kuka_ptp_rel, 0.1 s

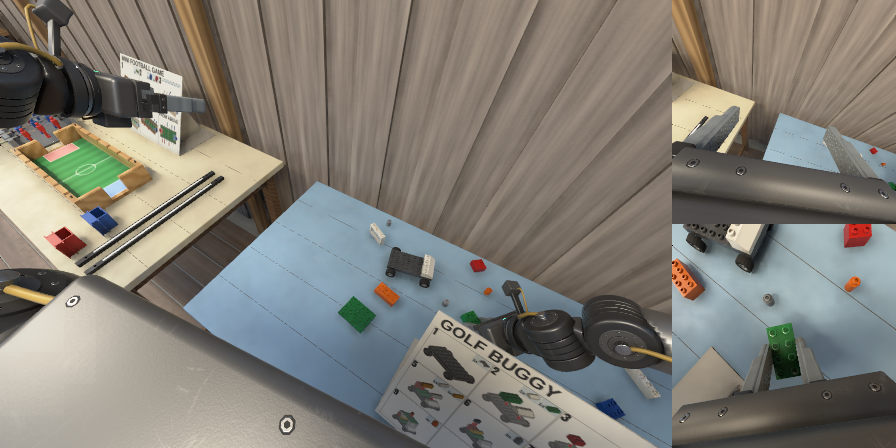R joints 74 43 -114 117 -35 -35 -76, 458 -189 61, 33 30 -90, 67 -75 -1, 30. L joints 51 113 -31 142 -44 -13 -48, 424 473 492, 88 -3 -48, -3 -100 2, 110. Torso joints 765. Base. Camera 119 29 715, 58 26 -77, 40 -92 0

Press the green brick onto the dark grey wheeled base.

R: PTP_REL {A1 0.84, A2 -3.76, A3 1.11, A4 -1.09, A5 -3.99, A6 -1.19, A7 7.95}
R: GRIP(0.3)
L: PTP_REL {A1 -0.02, A2 0.12, A3 0.20, A4 0.21, A5 -0.06, A6 -0.01, A7 0.22}
